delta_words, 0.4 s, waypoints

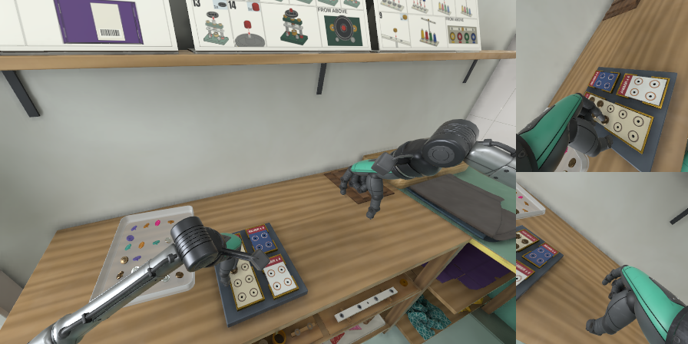R 241 321 373, 1 100 0, -36 0 93, 49, tips 15 3 125, 15 91 125, 6 43 74, -10 40 66, -22 39 60. L -60 468 278, -2 99 -11, -24 -11 -96, 18, tips 15 -24 125, 15 -70 125, 7 -43 74, -10 -40 66, -21 -39 60. Base. Head -6 26. Camera 522, 1 54 84, 100 -1 0

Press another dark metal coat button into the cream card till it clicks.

R right 0 open 1t500500500i500500500m500500499r500500499l500500500 L down 11 near 1 tipaway 0 open 1t500500500i500500500m500500500r500500500l500500500 B500500500
